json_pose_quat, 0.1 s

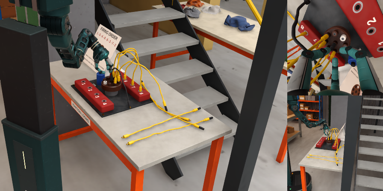R 566 63 1027, 25 -24 -94, 16 97 -20, 29, tips 0 -23 152, 20 11 152, -20 11 153. Base. Camera -1005 -1016 1952, 77 40 -50, 49 -87 6
{"arm": {"position": [0.566, 0.063, 1.027], "rotation": [0.133, 0.069, 0.982, -0.112], "gripper": 0.029, "thumb": [0.000, -0.023, 0.152], "index": [0.020, 0.011, 0.152], "middle": [-0.020, 0.011, 0.153]}, "base": [0.000, 0.000, 0.000]}

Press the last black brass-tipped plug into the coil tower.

{"arm": {"position": [0.557, 0.068, 1.055], "rotation": [0.158, 0.006, 0.978, -0.134], "gripper": 0.031, "thumb": [0.000, -0.024, 0.152], "index": [0.020, 0.012, 0.152], "middle": [-0.020, 0.012, 0.153]}}
